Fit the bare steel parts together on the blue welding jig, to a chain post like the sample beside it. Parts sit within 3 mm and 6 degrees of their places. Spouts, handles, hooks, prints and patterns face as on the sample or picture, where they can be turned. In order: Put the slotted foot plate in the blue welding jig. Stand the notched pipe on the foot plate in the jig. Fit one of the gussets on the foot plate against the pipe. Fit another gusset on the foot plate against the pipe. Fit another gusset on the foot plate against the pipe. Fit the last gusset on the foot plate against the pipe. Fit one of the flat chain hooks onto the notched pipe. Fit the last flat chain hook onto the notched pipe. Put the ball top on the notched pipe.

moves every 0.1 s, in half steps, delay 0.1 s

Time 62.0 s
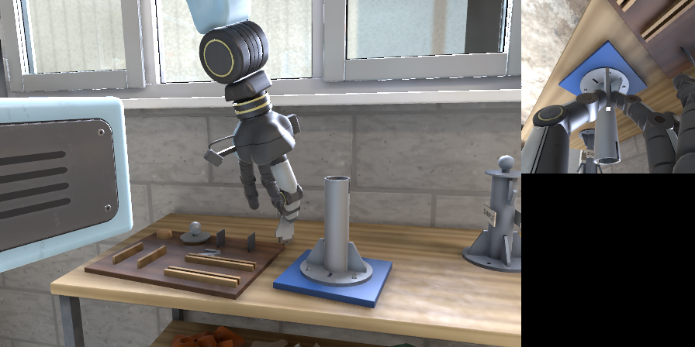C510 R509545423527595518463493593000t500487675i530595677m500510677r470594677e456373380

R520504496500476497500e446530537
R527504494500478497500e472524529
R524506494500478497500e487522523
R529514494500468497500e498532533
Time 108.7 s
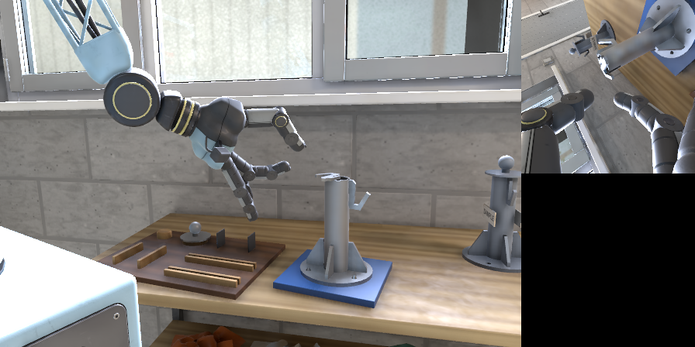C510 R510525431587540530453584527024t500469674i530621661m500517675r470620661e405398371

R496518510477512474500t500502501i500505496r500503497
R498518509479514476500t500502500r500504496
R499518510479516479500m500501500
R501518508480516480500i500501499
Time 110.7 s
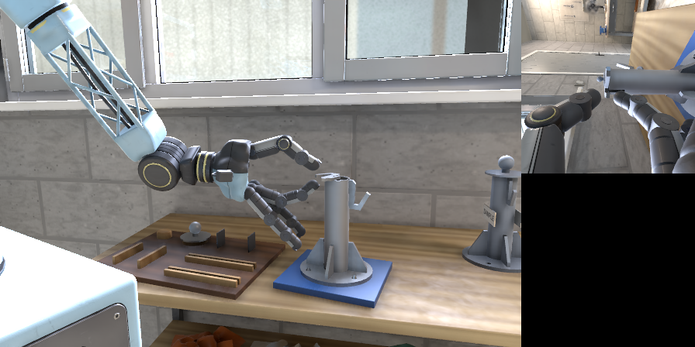C510 R521533436599508486492600501015t500479676i530625657m500517678r470620661e398434403

Rt500505500m500494500
Rt500505500m500494500
Rt500505500m500494499
Rt500501500m500498499
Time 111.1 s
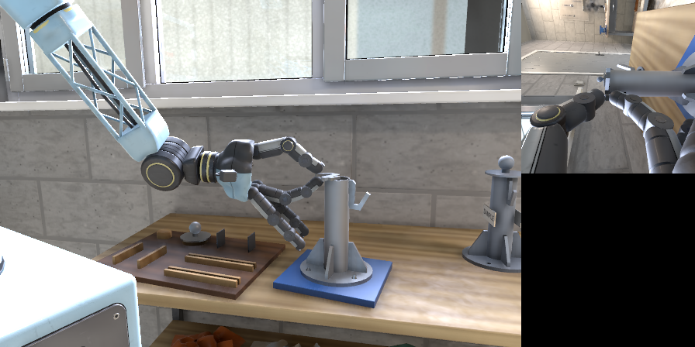C510 R522533435599509486492600501004t500484676i530625657m500511679r470620661e399434403

Rt500507497i500497502m500487494r500503497
Rt500514493i500494505m500476487r500499500
Rt500520490i500493506m500468482r500496503
Ri500492506m500470483r500494504
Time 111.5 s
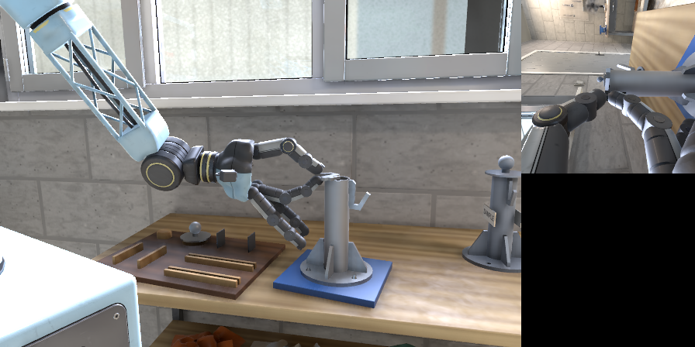C510 R522533435599509486492600501000t500486676i530622659m500509678r470618663e399434403

Ri500492506m500469483r500495503e493504499
Ri500492506r500497502e472518499
R499502499i500492505e452532497
Ri500492505m500470483e443542498
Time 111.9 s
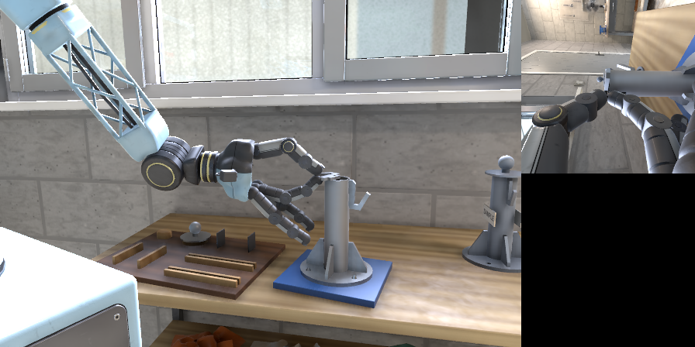C510 R522533435599509486491600501000t500486675i530613666m500508678r470606672e396436403

Ri500492505r500503498e442544496
Ri500492505e440546495
Ri500492504e442548494
Re447550493
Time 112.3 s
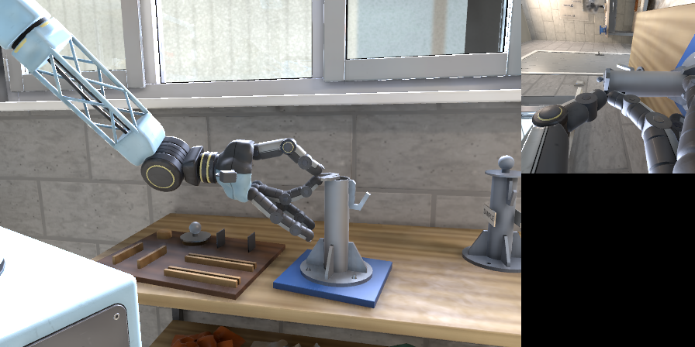C510 R522534435599509486492600501000t500486675i530603672m500508678r470605672e385445403

Re451550494
Ri500496501e454552494
R500500500e456554493
Re458554493
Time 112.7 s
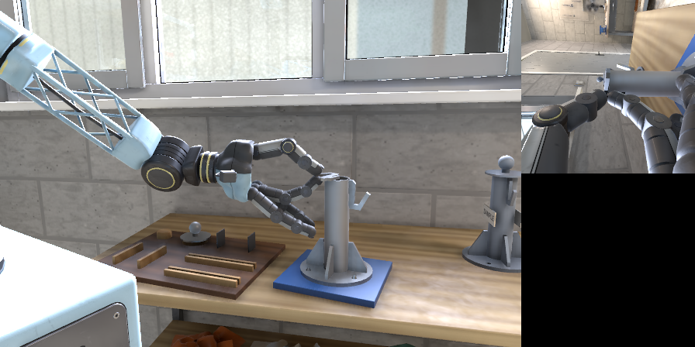C510 R522534435599509486492600501000t500486675i530597675m500508678r470605672e374455401

Re461554492
Re463552491
R500500500499502501500e467554492
Re470552492
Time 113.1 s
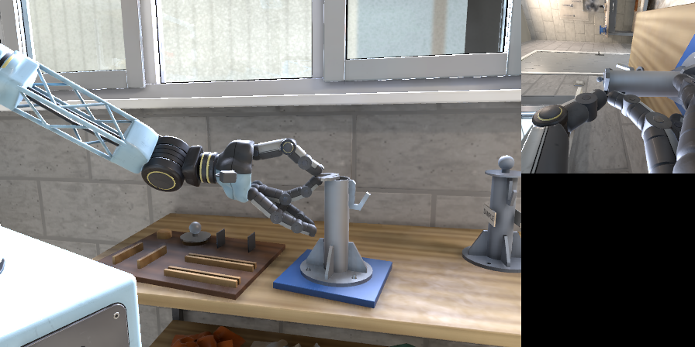C510 R522533435599508486492600501000t500486675i530594676m500508678r470605672e366466400

R500502500500500500500e473550492
Re475550492
Re478548491
Re477548490
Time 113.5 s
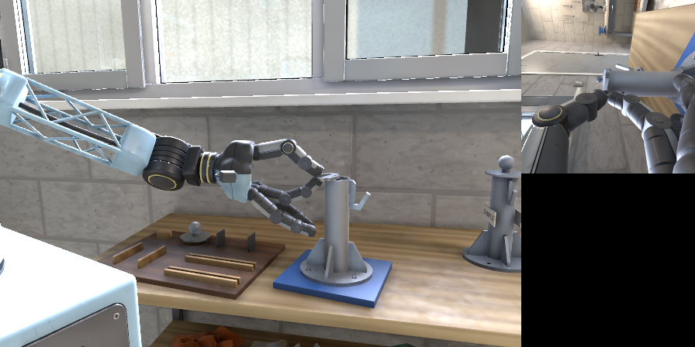C510 R522534436599509486491600501000t500486675i530594676m500508678r470605672e361477398

Re481548491
Re480550490
Re485548492
Re488548492
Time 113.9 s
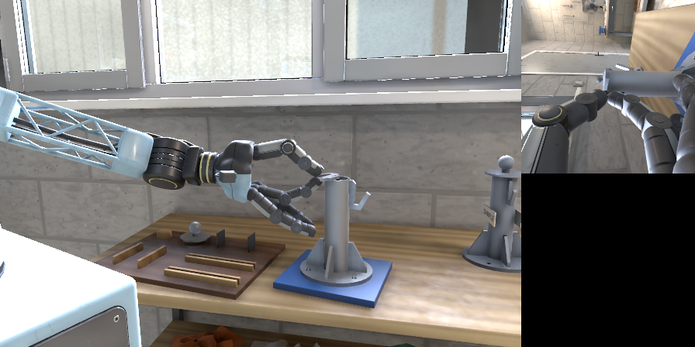C510 R522534436599509486492600501000t500486675i530594676m500508678r470605672e357487396

R500502497e485546490
Re487546491
R500494500e491530495
R501482501
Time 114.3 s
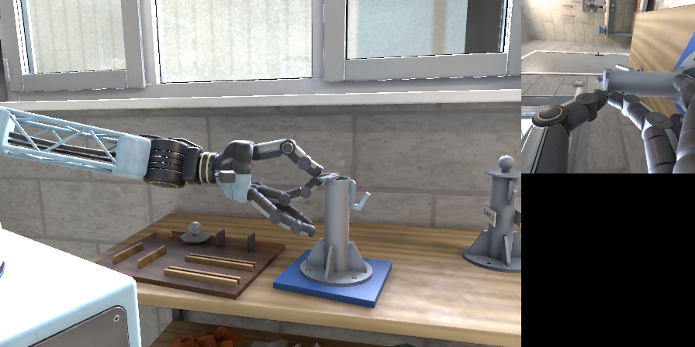C510 R522533435599508486492600501000t500487675i530594676m500509678r470605672e354496394

R500468500497500503500
R500468497492498509500
R500478500484494518500
R499488504476492524500e517396502
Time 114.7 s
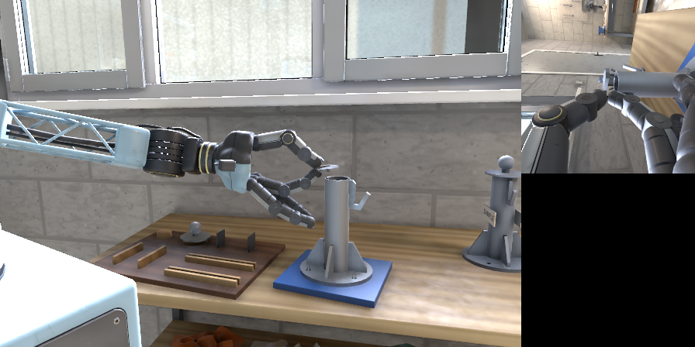C510 R522529435598511486489599499000t500487675i530594676m500509678r470605672e354491394

R497490503470492527500e521398500
R496494504466490532500e528396498
R496494504461490535500e540382498
R499492504458488538500e549382498
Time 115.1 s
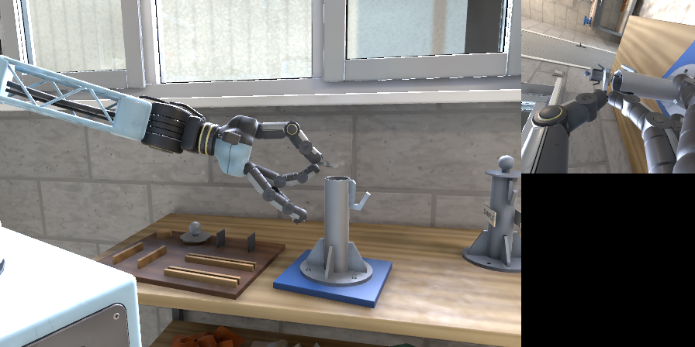C510 R521527436596527488471593478000t500487675i530594676m500509678r470605672e358470394

R499492504458488535500e558386498
R498494506460490534500e569386497
R498496506458490532500
R499496507454488534500
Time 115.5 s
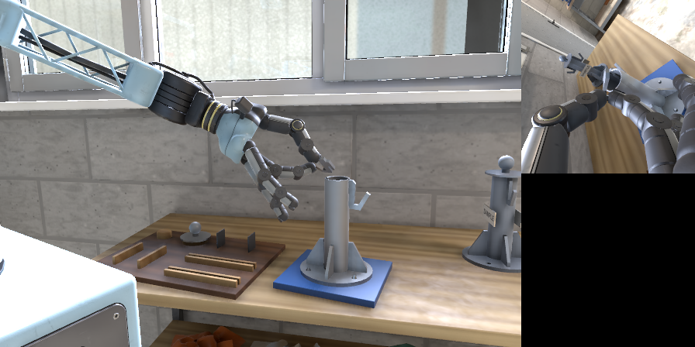C510 R520526437588546484453573450000t500487675i530594676m500509678r470605672e369447393

R499494507450488536500
R498494509450488536500
R498496509448488534500e596446510
R496498510448488531500e582472516
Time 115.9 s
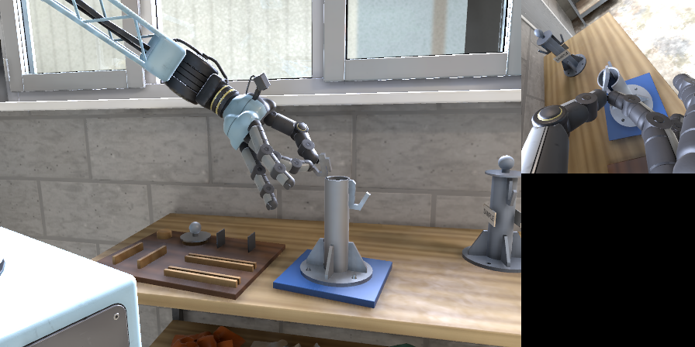C510 R520526438576559473445538426000t500487675i530594676m500509678r470606672e390426393

R498502509455490527500e566488522
R499504507464492522500e549498520
R499504501478494513500
R500502500490498505500
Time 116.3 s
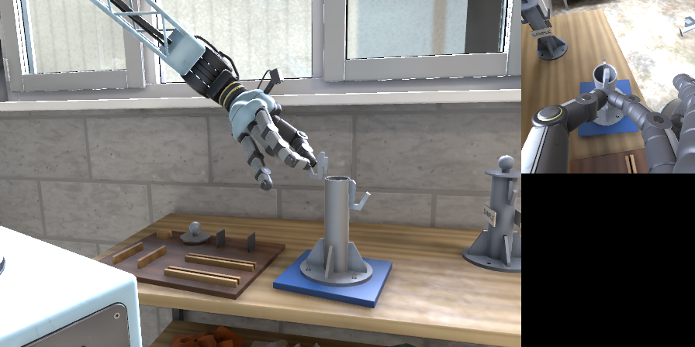C510 R519526440567562459447501415000t500487675i530594676m500509678r470606672e404423397

R500500500
hold
hold
hold
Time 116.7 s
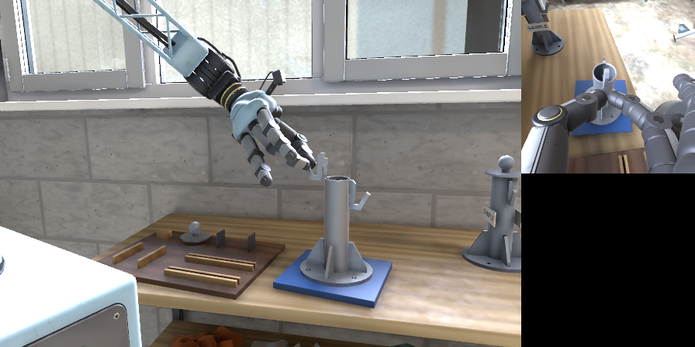C510 R519527440566561457448496415000t500487675i530594676m500509678r470606672e405423398

hold
Re487510502
Re476520506
Re469526508
R500504500499502499500e477528511
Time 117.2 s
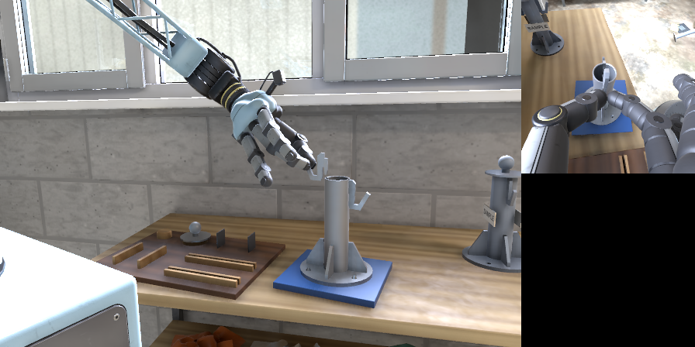C510 R519527440566561457448496415000t500487675i530594676m500509678r470606672e403425398

R507512501494506498500
R511522502491508498500
R510524501493506499500
R504522496
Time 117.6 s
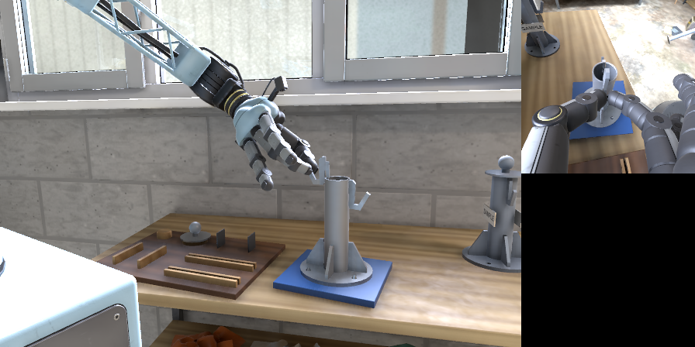C510 R520530440565559452445493417000t500487675i530594676m500509678r470606672e401431402

R498516496
R500512497
R503508503
Re498512506
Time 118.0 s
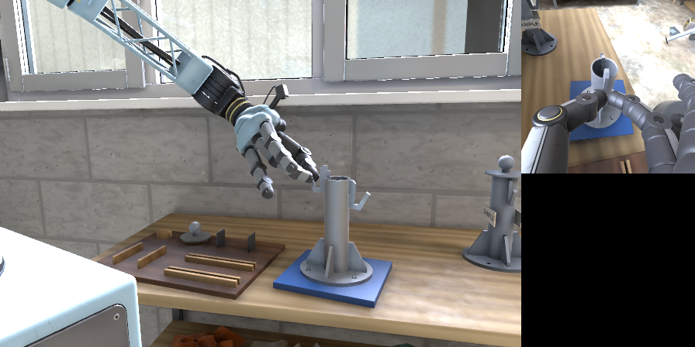C510 R520533440565558451444493417000t500487675i530594676m500509678r470606672e402434404

R500504500
R497504497e501496499
R499504499e501498501
R501504501e496508504
